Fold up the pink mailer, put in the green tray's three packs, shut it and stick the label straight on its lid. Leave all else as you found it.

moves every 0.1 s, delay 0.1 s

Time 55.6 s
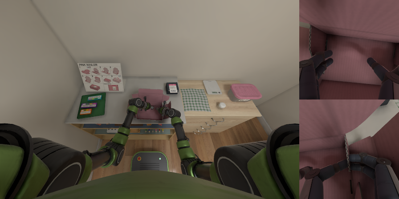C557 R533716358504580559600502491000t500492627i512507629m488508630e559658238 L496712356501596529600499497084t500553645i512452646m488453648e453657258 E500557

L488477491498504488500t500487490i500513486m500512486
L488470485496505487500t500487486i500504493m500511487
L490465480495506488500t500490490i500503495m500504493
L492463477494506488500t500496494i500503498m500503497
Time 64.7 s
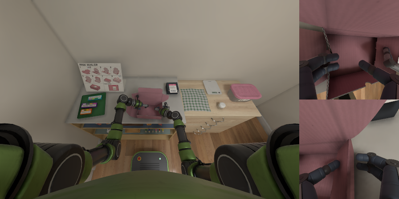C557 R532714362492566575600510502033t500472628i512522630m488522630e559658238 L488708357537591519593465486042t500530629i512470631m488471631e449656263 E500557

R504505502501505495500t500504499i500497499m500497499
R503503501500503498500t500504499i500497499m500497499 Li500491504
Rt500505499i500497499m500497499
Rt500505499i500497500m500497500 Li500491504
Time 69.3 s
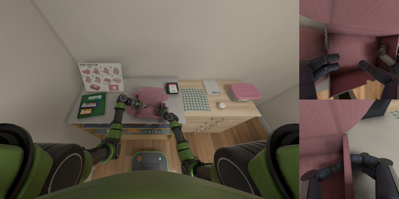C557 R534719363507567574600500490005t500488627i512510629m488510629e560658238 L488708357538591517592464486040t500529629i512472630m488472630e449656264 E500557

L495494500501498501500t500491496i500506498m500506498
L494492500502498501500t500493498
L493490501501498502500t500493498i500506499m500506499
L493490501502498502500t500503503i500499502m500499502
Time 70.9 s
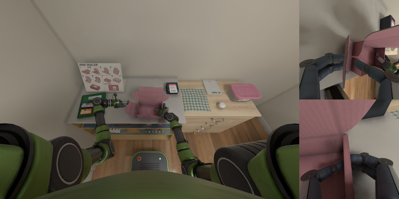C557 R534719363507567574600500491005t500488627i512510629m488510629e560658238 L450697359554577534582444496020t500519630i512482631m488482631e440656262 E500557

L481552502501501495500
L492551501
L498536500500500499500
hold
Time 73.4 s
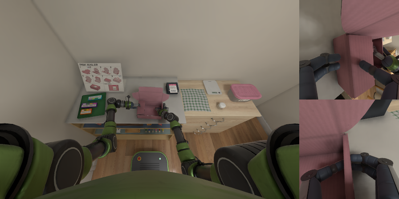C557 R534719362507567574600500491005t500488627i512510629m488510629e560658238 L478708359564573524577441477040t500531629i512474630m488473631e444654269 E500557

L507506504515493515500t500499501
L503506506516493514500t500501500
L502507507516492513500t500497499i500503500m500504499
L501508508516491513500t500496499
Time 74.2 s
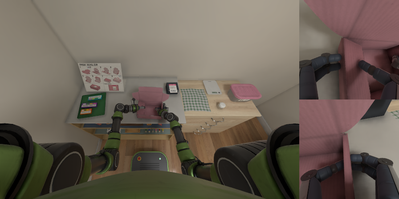C557 R534719363507567574600500490005t500488627i512510629m488510629e560658238 L480712364531574559595477478036t500529628i512476630m488476630e448658250 E500557

L497507506513491509500i500502500
L497506506512491508500t500498500i500502500m500502500
L497505504508492507500i500502500m500502500
L497505503504493505500t500497500i500502500m500503500
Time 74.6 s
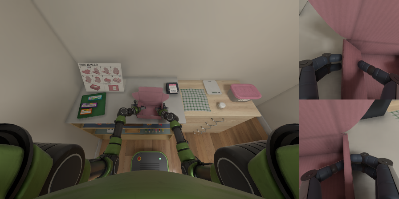C557 R534719363507567574600500490005t500488627i512510629m488510629e560658238 L479714366517566573599491486032t500527628i512478630m488478630e449658244 E500557

L497504502t500496500i500502500
L498503502500498502500i500502500
L499502502500499501500t500495499i500503499m500502499
Lt500495499i500503499m500503499
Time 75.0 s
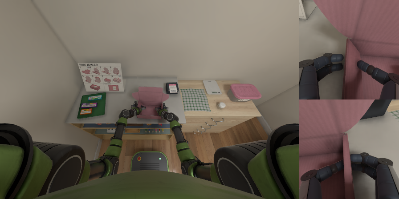C557 R533719363507567574600500490005t500488627i512509629m488510629e559658238 L478715366509564576600496492028t500525628i512480630m488480630e448658243 E500557

Lt500494498i500503499m500503499
L499500501t500494498i500503499m500503499
Lt500493498i500503499m500503499
Lt500493498i500503500m500504500
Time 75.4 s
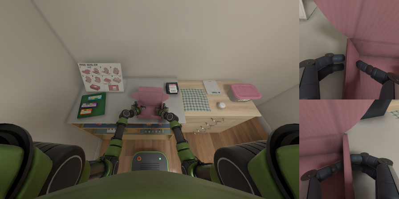C557 R533719363507567574600500490005t500488627i512509629m488510629e559658238 L478716366508564576600496492022t500523628i512483629m488483629e448658242 E500557

Lt500493497i500504499m500504499
Lt500493497i500504499m500504499
L499501501500501499500t500492497i500504499m500504499
L497503502500503498500m500504499
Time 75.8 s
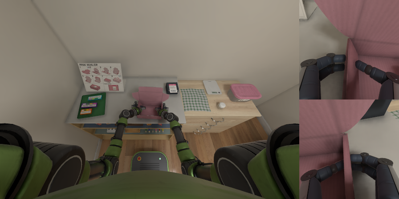C557 R533719363507567574600500491005t500488627i512509629m488510629e559658238 L478715366508564576600496492018t500521628i512486628m488485629e448658242 E500557

L497506502m500504499
L497510502t500492497m500504499
L498514501499499501500
L498517501499498502500
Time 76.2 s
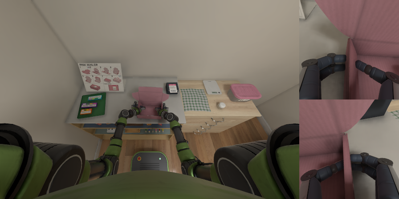C557 R533719363507567574600500490005t500488627i512509629m488510629e559658238 L477716367511564576599495490016t500520628i512487628m488487628e448658243 E500557

L498517501499497502500
Lt500493498i500503500m500504500
Li500503500m500504499
L500513501t500495498i500504500m500504499
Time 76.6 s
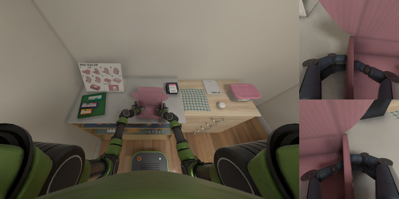C557 R533719363507567574600500490005t500488627i512509629m488510629e559658239 L477718367507566575600497493010t500516626i512488628m488488628e448658245 E500557

L500514501t500495498m500504499
L500516501504501500500i500504499m500504499
L501517501t500496499i500504499m500504499
L501519501504500500500m500504499
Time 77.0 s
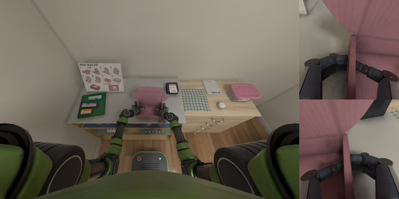C557 R533719363507567574600500490005t500488627i512509629m488510629e559658239 L477719367506567574600497494005t500513626i512490628m488490628e449658245 E500557

L501520501
R499507501 L502519501505501500500t500495498m500504499
Li500504499
Lm500504499
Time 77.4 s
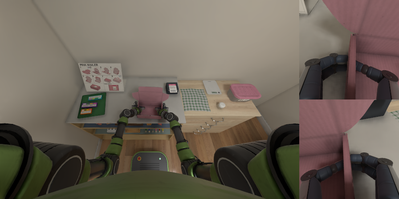C557 R533719364507567574600500490005t500487627i512509629m488510629e559658240 L476719368505568574600499494005t500513626i512491628m488491628e448658246 E500557

L502516501
L502510501504500496500
L502507501504500495500
L502506501505501496500
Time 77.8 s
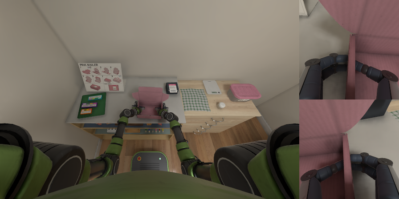C557 R533719364507567574600500490005t500488627i512509629m488510629e559658240 L476719368504568573600500494005t500513626i512491628m488491628e449658246 E500557

hold
hold
hold
L502504501504500500500
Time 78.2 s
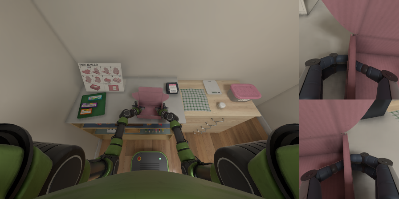C557 R533719363507567574600500490005t500488627i512509629m488510629e559658239 L476719367506567574600498494005t500513627i512491629m488490629e449658245 E500557

L502502501504499501500
L502501501
L502502501
L501505501504500500500
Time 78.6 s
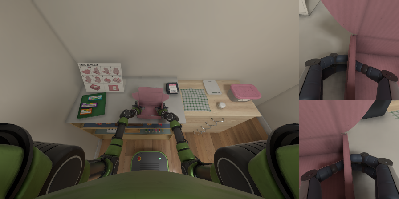C557 R534719363507567574600500490005t500488627i512509629m488510629e560658238 L477719366504567574600499495005t500513627i512491629m488490629e449658244 E500557

L501508501
L501510501
L502513501503499501500
L502515501
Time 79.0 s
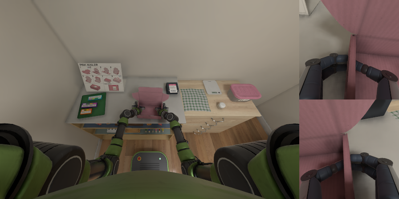C557 R533719363507567574600500490005t500488627i512509629m488510629e559658239 L476719367504567574600499495005t500513627i512491629m488490629e449658244 E500557

L502516501
L502516501
L502515501505500500500
L502511501505501499500
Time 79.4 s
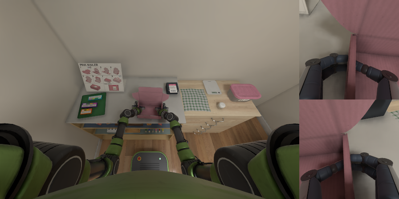C557 R533719364507567574600500490005t500488627i512509629m488510629e559658239 L476719367503568573600500496005t500513627i512491628m488491629e449658246 E500557

L502507501
L502506501
hold
hold
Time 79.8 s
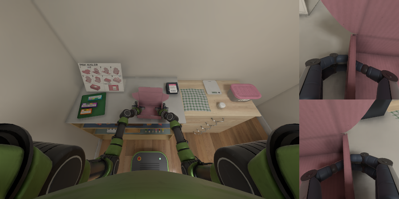C557 R533719363507567574600500490005t500488627i512509629m488510629e560658239 L476719367504568574600499495005t500513627i512491629m488491629e449658245 E500557

hold
R499511501t500503499i500497499m500497499 L502511501t500497499i500502499m500503499
R499514500t500501500i500499500m500499500 L502514501t500500499i500501500m500501500
Rt500498500i500501500m500501500 L502515501t500502500i500499500m500499500
Rt500497500i500503500m500503500 L502515501504501499500t500503500i500497500m500497500
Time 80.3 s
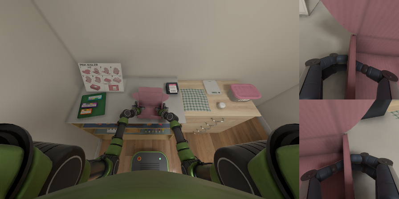C557 R533719364507567574600501490005t500487627i512510629m488510629e560658239 L477719367504567574600499495006t500513627i512491629m488490629e449658245 E500557

R499514501t500496500i500504500m500504500 Lt500504500i500496500m500496500
R499511501t500493501i500509500m500508500 L502511501t500506501i500492501m500492501
R499498500505498501500t500495502i500507501m500507501 L502498500506500500500t500504502i500493501m500493501
R498483498504498502500t500496502i500506501m500506501 L503483497505500500500t500504502i500493501m500493501
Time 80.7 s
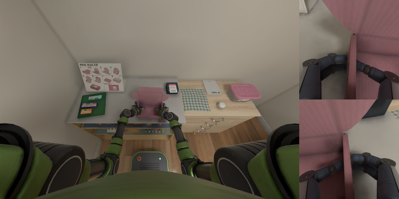C557 R534719364507567573600499491015t500483627i512514630m488515630e559658240 L476720367504569573600499495015t500518627i512486629m488486629e449658246 E500557

R499467493502498502500t500496502i500505501m500505501 L502467492503500499500t500504502i500494501m500495501
R501454486499499502500t500496500i500505500m500505500 L498454485499499499500t500504501i500495501m500495501
R511455477494504505500t500496500i500504500m500504500 L488455479494495497500t500503500i500496500
R520462475491509507500 L477462477490490494500t500502500
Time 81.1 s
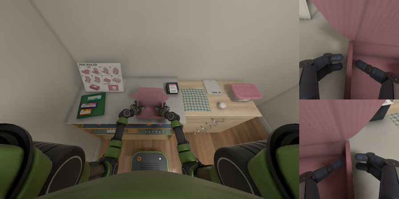C557 R533711359505568573600502492027t500477629i512522631m488522631e560658232 L477711363504568573600499495027t500523629i512478630m488479631e448658237 E500557

R529474478489513510500 L469474482488487492500
R532482483488515511500t500498500i500503500m500502500 L466482487487485490500t500503500i500497500m500497500
R534486486488515511500t500498500i500502500m500502500 L465487489486485490500
R534488485487515511500t500496500i500504500m500504500 L464487489486485490500t500504500i500496500m500496499
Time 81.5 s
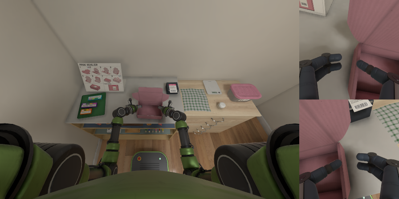C557 R541701353505577564597510480032t500475629i512524631m488524630e559657228 L468701358502577564599491509032t500525629i512476630m488476631e448658235 E500557

R535488484488515511500 L464487488487485491500m500497500
R535487483488516511500i500502500 L464487487487484491500m500498500
R534487483488516511500 L464487487487484491500
R532488484488515510500 L466487488487485491500
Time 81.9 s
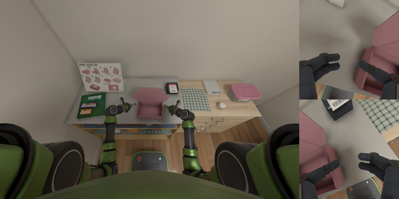C557 R553697347504586551590519461040t500471629i512528631m488528631e557657226 L456697353501586551594482528039t500529629i512472630m488473631e449658234 E500557

R523492489491510507500 L476491492491490494500
L488496496495494497500
hold
R501499498500501500500
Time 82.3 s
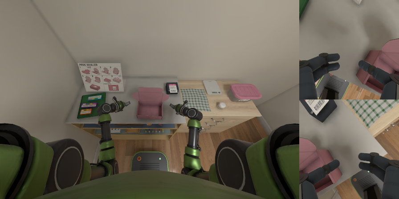C557 R561694343502591541582522447040t500471629i512528631m488528631e556657228 L447693350502591541588479543040t500529629i512472630m488472631e450658236 E500557

R500499498
hold
hold
hold
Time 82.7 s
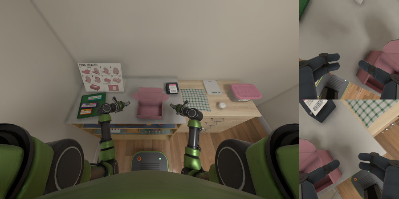C557 R561693343502591541582522447040t500471629i512528631m488528631e556657227 L447693350502591541587479544040t500529629i512472630m488472631e450658236 E500557

hold
hold
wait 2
Lt500506506i500495506m500494506
Lt500520514i500481514m500480514
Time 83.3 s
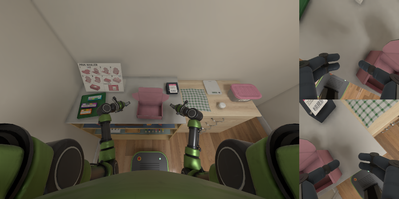C557 R561693343502591541582522447040t500471629i512528631m488528631e556657227 L447694350502591541587479544040t500529630i512472631m488472631e450658236 E500557

Lt500536516i500465516m500465516
Lt500535510i500462509m500462509
L500499499m500475502
Li500488499m500488499
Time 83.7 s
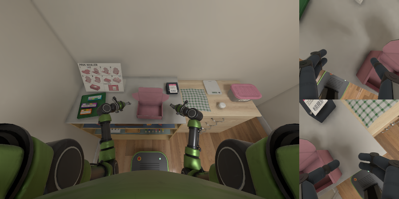C557 R561694343502591541582522447040t500471629i512528631m488528631e556657227 L447694350502591540587479544117t500567647i512433647m488432648e450658236 E500557

Lt500506499
Lm500499500
hold
Rt500494506i500505506m500505506
Rt500480515i500520514m500519514
Rt500465516i500535516m500535516
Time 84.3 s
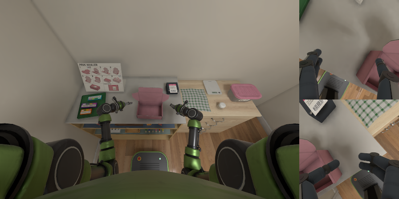C557 R561694343502591541582522447043t500469631i512529632m488529632e556657227 L447693350502591540587479544126t500575645i512426646m488426647e450658236 E500557

Rt500465510i500538509m500538509
Rt500478503m500525502
Rt500490500i500512499m500512499
Rt500494499
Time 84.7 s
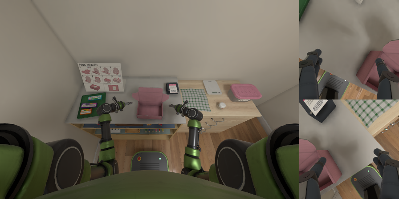C557 R561694343502591541582522447123t500431647i512571647m488571647e556657227 L447693350502591540587479544126t500575645i512426646m488426647e450658236 E500557

Ri500501500m500501500
hold
R500499498 L500499499
Re500506501 Le500506502
Re501511502 Le499511503
R500499499e501517503 Le499517504
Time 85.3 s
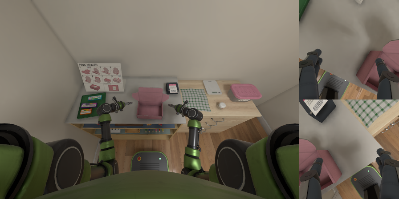C557 R561693343502591541582522447126t500425646i512574647m488574647e556657227 L447693350502591540587479544126t500575645i512426646m488426647e450658236 E500557

Re501520505 Le499520505
Re501523506 Le499522506
Re502525506 L500498499e498524507
Re502526507 Le498526508
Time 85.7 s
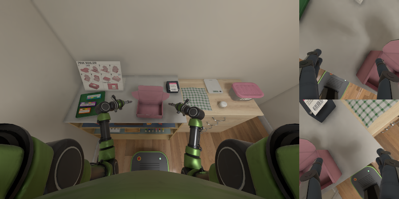C557 R561687343502591541582522447126t500425646i512574647m488574647e556657228 L447687350502591540587479544126t500575645i512426646m488426647e449658237 E500557

Re502527508 Le498526508
Re502526509 L500499499e498525509
Re502523508 Le498522508
R500500499e502520508 L500500499e498519508
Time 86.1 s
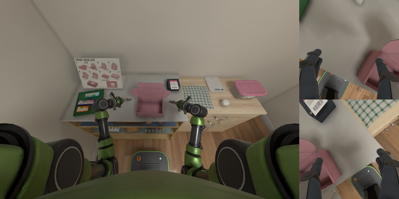C557 R561678343502591541582522447126t500425646i512574647m488574647e556657230 L447678350502591541587479544126t500575645i512426646m488426647e449658240 E500557

Re501516506 Le498515506
L500500499
hold
hold
